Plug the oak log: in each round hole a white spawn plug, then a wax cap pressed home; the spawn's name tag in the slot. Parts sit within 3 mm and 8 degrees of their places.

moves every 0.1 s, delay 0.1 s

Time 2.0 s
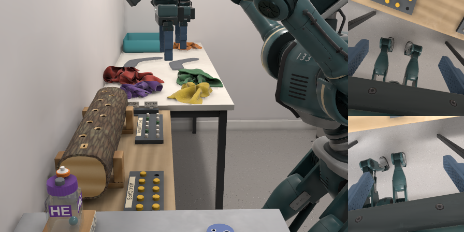C520 R505562590501600500487500599110e560518639 L494554513501600499487501599110e554514468

hold
R500498500 L500498500
R500492500e500492500 L500492500e500492500
R500484500e500483500 L500484500e500483500
R500477500e500478500 L500477500e500478500
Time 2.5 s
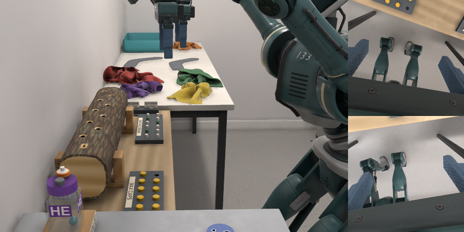C520 R504559590501600500487500599110e560517639 L494551513501600499487501599110e554513469

R500473500e500477499 L500473500e500478502
R500475500e500477499 L500475500e500478502
R500477500e500478499 L500477500e500478501
R500480500e500479500 L500479500e500479499
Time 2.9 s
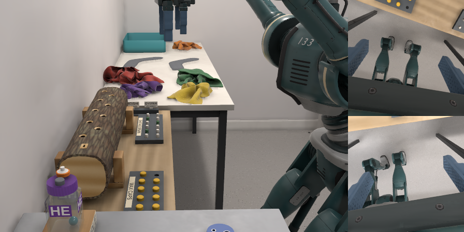C520 R505549590501600500487500599110e561508638 L494541513501600499487501599110e554503469

R500480500e500479500 L500479500e500479499
R500480500e500479500 L500480500e500479499
R500479500e500479500 L500480500e500479500
R500480500e500479500 L500481500e500479500
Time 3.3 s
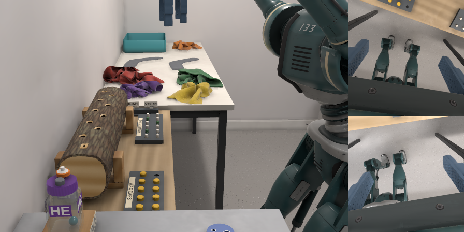C520 R504540590501600500487500599110e561498638 L494532513500600499487501599110e554494469

R500485500e500481502 L500485500e500479498
R500493500e499488502 L500492500e500487498
hold
hold
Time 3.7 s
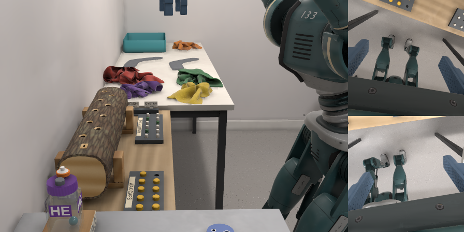C520 R505535590501600500487500599110e560491639 L494527512501600499487501599110e554486468

hold
hold
hold
R500499500 B505502501
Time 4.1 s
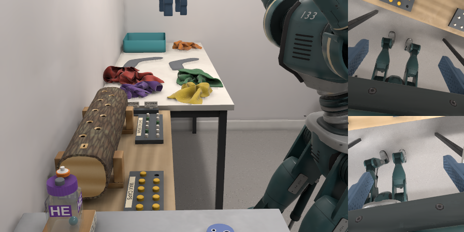C520 R505535590501600500487500599110e560491639 L494527512501600499487501599110e554486468

B517505503
B531510505
B544514508
B553518510
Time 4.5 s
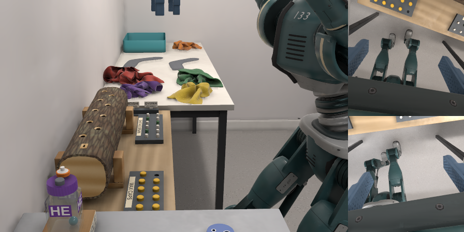C520 R496534586501600500486500599110e554491636 L487527508500600499486501599110e548486465

B558519510
B559520510
B556518510
B549516509
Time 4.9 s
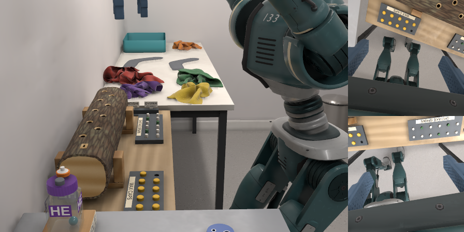C520 R471535570501600500483500599110e529491623 L464527492501600499483501599110e528486453

B539513507
B526509505
B512504502
hold
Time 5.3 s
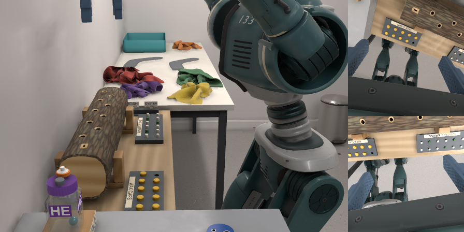C520 R456535560501600500481500598110e510491613 L450527482501600500481501598110e513486443

hold
hold
hold
hold
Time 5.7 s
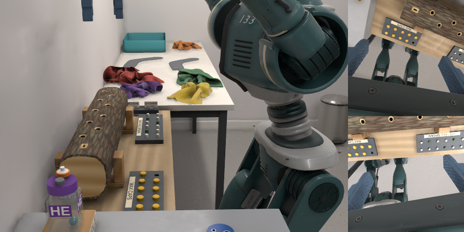C520 R457535561501600500481500598110e510491613 L451527483501600499481501598110e513486443

hold
hold
L508500491
L516500481
L527499468
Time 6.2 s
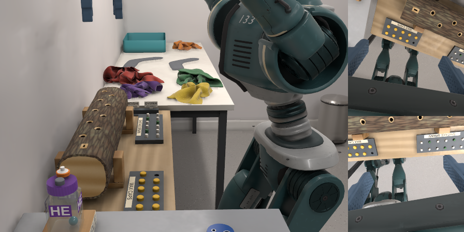C520 R457535561501600500481500598110e510491613 L452527482501600499481501598110e514486441

L534500460e532490455
L538500456e537493453
L537500458e536498457
L529500467e528501467
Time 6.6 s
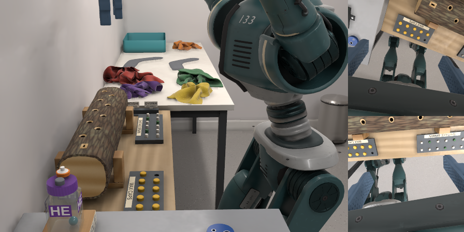C520 R457535561501600500481500598110e510491613 L465527466500600499481501598110e526482423

L519500478e519502479
L509500489
hold
hold
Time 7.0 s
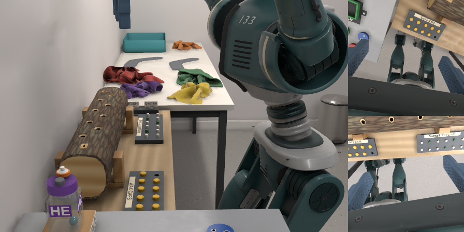C520 R457535561501600500481500598110e510491613 L474527456500600500481500598110e535483413

hold
hold
R499500503500501500500
R498500508501502501500
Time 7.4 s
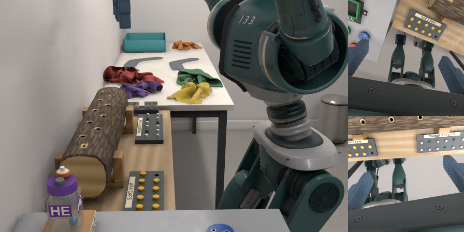C520 R457535561501600500481500598110e510491613 L474527456501600499481501598110e535483413

R498500514501504502500e508498505
R497499519501506503500e512497506
R497499525502508503500e514498508
R497500531502509503500e515500509
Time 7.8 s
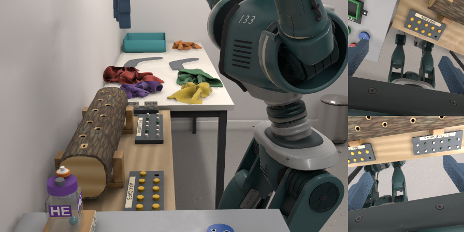C520 R455534568498600502488498599110e513491615 L474527456501600499481501598110e535483413

R497500536502511504500e518501511
R498501540502512504500e520502512
R500502544503513504500e522503513
R502505548502513503500e523505514
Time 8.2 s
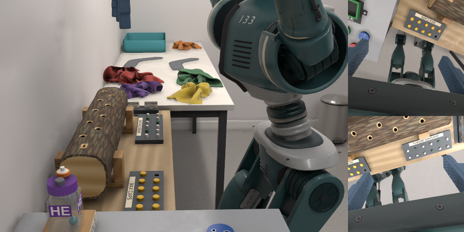C520 R454535583493600505505495600110e520491620 L474527456501600499481501598110e535483413

R505507550501514503500e525507515
R507510551501514503500e525509515
R510513550501514503500e525512515
R512517549500514502500e524515515
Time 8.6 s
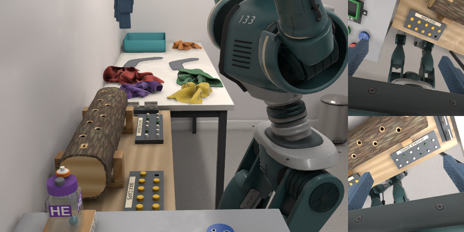C520 R457538604490599508525494597110e530494626 L474527456501600499481501598110e535483413

R513521547499513501500e523517515
R514526544499512500500e521518514 L500500500
R515530539499511500500
R515532533498510499500
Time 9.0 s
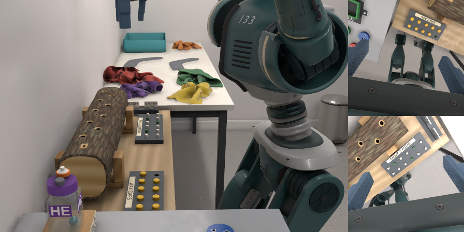C520 R462548624490599508542497591110e540502633 L474527456501600499481501598110e535483413

R513534528497509498500e513523512
R512536523498507498500e510525511
R511536518498506498500e508523509
R510535513498505498500e506523508
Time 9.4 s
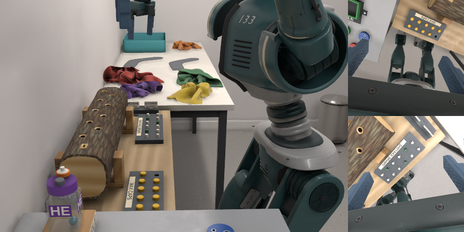C520 R468563635493600506553499585110e546512638 L474527456501600499481501598110e535483413

R507534508498503497500e503521507
R505532504498502497500e501521506
R504530502498501498500e500519505
R503526500498500498500e500517504
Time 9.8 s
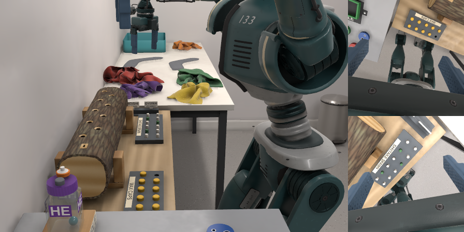C520 R471577638497600502557500582110e548521641 L474527456501600499481501598110e535483413

R503523499499500498500e499514503
R502520498499500498500e498514503
R501516498e498511502
R500512498e498507501
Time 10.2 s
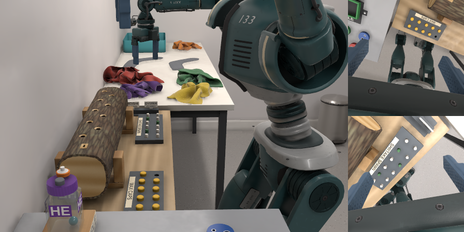C520 R472586637499600500556500583110e547527642 L474527456501600499481501598110e535483413

R500509498500499499500e499505501
R500505499
R500503500
hold
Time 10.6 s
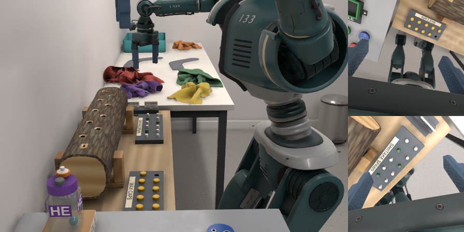C520 R472589637500600500556500583110e546530643 L474527456501600499481501598110e535482413

hold
R500509499500500500460
R500521499500500500460
R500536499500500500460 L500500500
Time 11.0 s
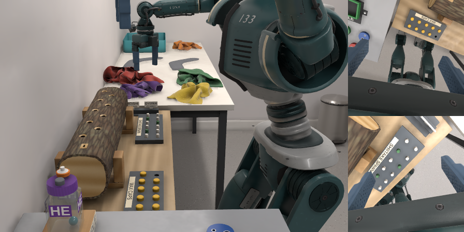C520 R472592637500600500556500583100e546530643 L474527456501600499481501598110e535482413

R499545500500501500460
R500550500500501500460
R500551500500500501460
R500551500500500501460
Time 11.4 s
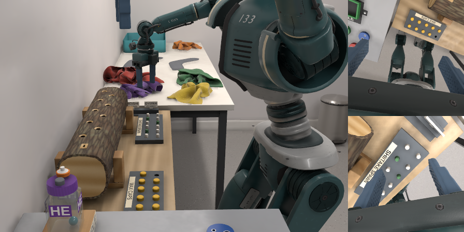C520 R472611637500600500557500582064e543531643 L474527456501600499481501598110e535482413

R500548500500500500464
R499538500
R499525500
R500512500
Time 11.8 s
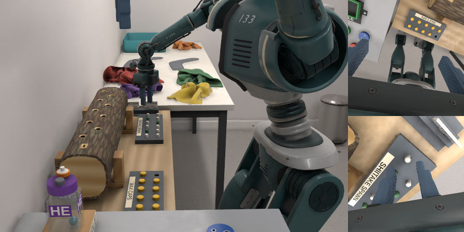C520 R472629637500600500556500583028e536535642 L474527456501600499481501598110e535482413

hold
hold
hold
R502507500
R503515500
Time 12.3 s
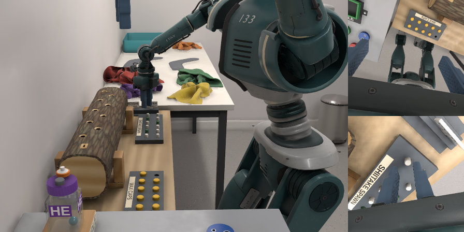C520 R472631637500600500556500583023e535536642 L474527456501600499481501598110e535482413

R503518500
R501515500
R500512500
R500510500500500500484
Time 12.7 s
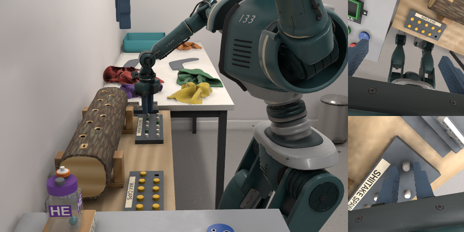C520 R473638637500600500556500583023e533538642 L474527456501600499481501598110e535482413

R500507500
R500504500
hold
hold
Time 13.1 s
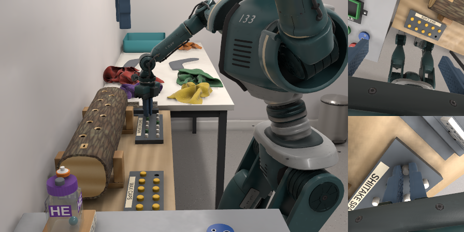C520 R473640637500600500556500583011e532539642 L474527456501600499481501598110e535482413

R500501500500500500495
R500501500500500500495
R500499500
R500491500
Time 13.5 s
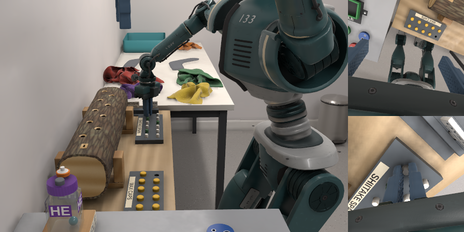C520 R473641637500600500556500583010e532539642 L474527456501600499481501598110e535482413

R499478500
R494463497
R488453493
R480450489e505500501
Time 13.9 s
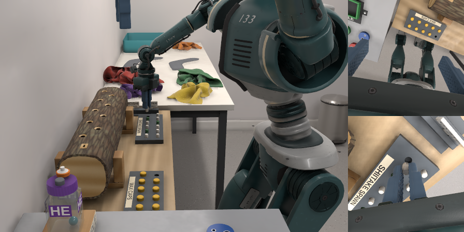C520 R471629636500600500556500583011e535536642 L474527456501600499481501598110e535482413

R475452487
R470455485
R467459483
R463464480
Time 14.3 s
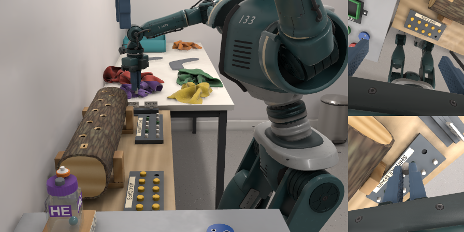C520 R460609630500600500556500583011e534538642 L474527456501600499481501598110e535483413

R459469479
R455479477
R455489476
R463497480
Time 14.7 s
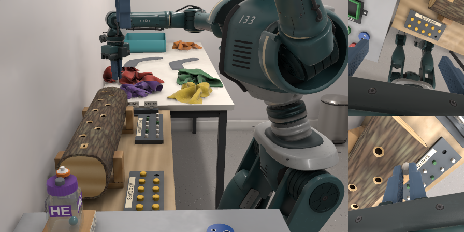C520 R443598621501600500556500583011e518545638 L474527456501600499481501598110e535483413

R475500487
R488500494
R496500498
hold
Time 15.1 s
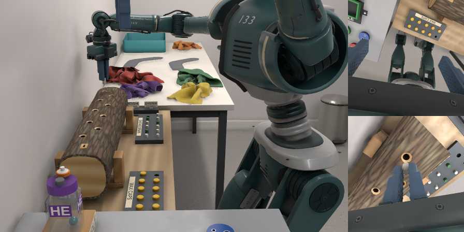C520 R433598616500600500556500583011e506549632 L474527456501600499481501598110e535483413

hold
R500512501
R499523502
R499526502
R499520500
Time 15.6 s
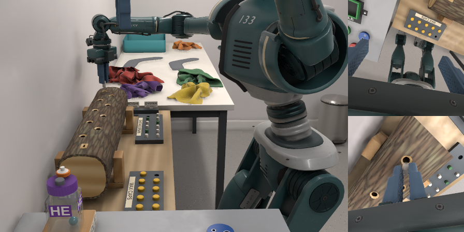C520 R433602616500600500556500583011e506550632 L474527456501600499481501598110e535483413

R500513500
R500507500500500501510
R500503500500500500508
hold
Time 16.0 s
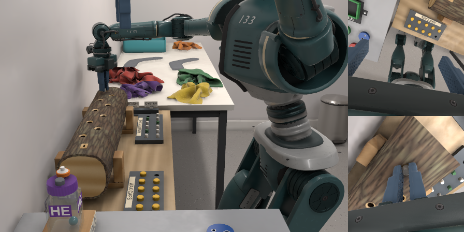C520 R433609616500600500556500583014e507552631 L474527456501600499481501598110e535483413

hold
hold
hold
hold
R500490500
